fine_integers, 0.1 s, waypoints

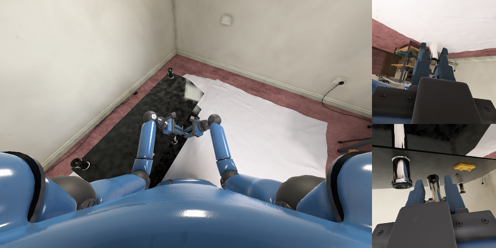R 481 -4 571, 0 70 -71, -100 0 0, 36. L 480 34 602, 0 -71 -71, 100 6 -6, 19. Base. Head 0 58. Camera 99 0 1318, 52 0 -85, 0 -100 0
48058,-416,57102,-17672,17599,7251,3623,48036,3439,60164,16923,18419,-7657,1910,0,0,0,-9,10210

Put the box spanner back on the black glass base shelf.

48027,-393,57036,-17670,17605,7249,284,48092,3388,60142,16922,18416,-7659,931,11,18,-9,157,10216
